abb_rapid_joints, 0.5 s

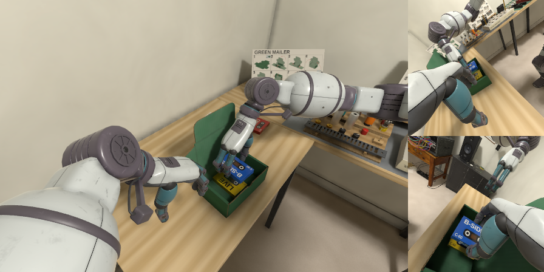R joints 67 46 -56 105 87 -69 -40, 626 -113 115, 0 1 -100, 8 100 1, 65, tips 22 13 153, 30 98 155, 5 98 155. L joints 86 51 -73 105 103 -66 -49, 622 121 174, 1 -1 -100, 10 100 -1, 90, tips 22 -2 153, 30 -113 155, 6 -113 154. Torso joints 513. Base. Camera 398 292 615, 51 -57 -64, -74 -67 0
T_ROB_R: MoveAbsJ [67.0,46.4,-55.6,105.3,87.1,-68.9,-39.6], vmax, fine, tool0;
T_ROB_R: g_MoveTo 64.9;
T_ROB_R: Set_thumb [21.7,12.7,153.4];
T_ROB_R: Set_index [29.9,98.2,154.6];
T_ROB_R: Set_middle [5.3,97.9,154.8];
T_ROB_L: MoveAbsJ [85.7,50.9,-73.4,105.1,103.2,-65.8,-49.2], vmax, fine, tool0;
T_ROB_L: g_MoveTo 89.9;
T_ROB_L: Set_thumb [21.9,-2.4,153.4];
T_ROB_L: Set_index [30.2,-112.9,154.5];
T_ROB_L: Set_middle [5.9,-112.6,154.4];
Set_torso [512.7];
Set_base [0.0,0.0,0.0];

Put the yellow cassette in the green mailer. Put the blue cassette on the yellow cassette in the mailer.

T_ROB_R: MoveAbsJ [64.4,44.4,-56.7,101.1,85.9,-66.9,-44.9], vmax, fine, tool0;
T_ROB_R: g_MoveTo 49.9;
T_ROB_R: Set_thumb [22.0,27.9,152.3];
T_ROB_R: Set_index [29.9,88.7,153.6];
T_ROB_R: Set_middle [5.5,92.0,153.8];
T_ROB_L: MoveAbsJ [85.7,51.0,-73.4,105.2,103.2,-65.8,-49.2], vmax, fine, tool0;
T_ROB_L: g_MoveTo 89.8;
T_ROB_L: Set_thumb [21.9,-3.0,153.4];
T_ROB_L: Set_index [30.2,-112.6,154.5];
T_ROB_L: Set_middle [5.9,-112.2,154.4];
